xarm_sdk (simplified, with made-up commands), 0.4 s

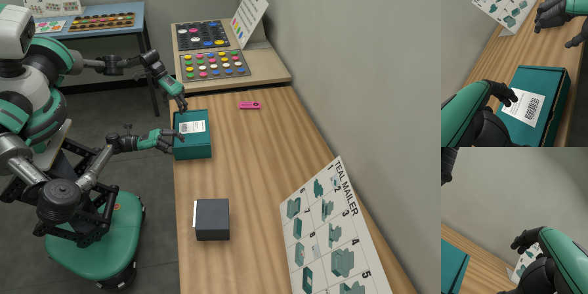R 534 -75 941, 78 -1 -62, 62 0 78, 70, tips 15 4 125, 24 89 126, 7 89 126, -10 41 66, -21 39 59. L 521 136 962, 1 0 -100, -79 61 -1, 70, tips 15 -4 124, 24 -90 125, 7 -90 125, -10 -41 66, -21 -39 60. Base. Camera 683 -874 1706, 2 71 -70, 100 -5 -3
right.set_servo_cartesian([533.6, -75.2, 941.2, 128.4, 0.3, 89.5])
right.set_gripper_position(621)
right.move_thumb(15.4, 4.3, 124.9)
right.move_index(23.8, 89.3, 125.6)
right.move_middle(6.6, 89.5, 125.6)
right.move_ring(-9.6, 40.6, 65.9)
right.move_little(-21.0, 39.0, 59.4)
left.set_servo_cartesian([521.2, 135.7, 962.0, -179.3, 0.5, -127.5])
left.set_gripper_position(624)
left.move_thumb(14.5, -4.2, 124.3)
left.move_index(23.5, -89.6, 125.4)
left.move_middle(6.6, -89.7, 125.1)
left.move_ring(-9.5, -40.6, 66.1)
left.move_little(-21.3, -39.2, 59.9)
base.move(0.0, 0.0, 0.0)

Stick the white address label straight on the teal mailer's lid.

right.set_servo_cartesian([533.5, -75.3, 941.1, 128.4, 0.3, 89.5])
right.set_gripper_position(617)
right.move_thumb(15.5, 4.3, 124.9)
right.move_index(23.7, 89.5, 125.6)
right.move_middle(6.6, 89.7, 125.7)
right.move_ring(-9.7, 40.6, 66.1)
right.move_little(-20.9, 39.6, 58.6)
left.set_servo_cartesian([491.3, 184.2, 958.9, -178.3, 0.6, -111.1])
left.set_gripper_position(625)
left.move_thumb(14.6, -4.1, 124.3)
left.move_middle(6.6, -89.5, 125.1)
left.move_ring(-9.7, -41.2, 65.6)
left.move_little(-21.1, -39.2, 60.0)
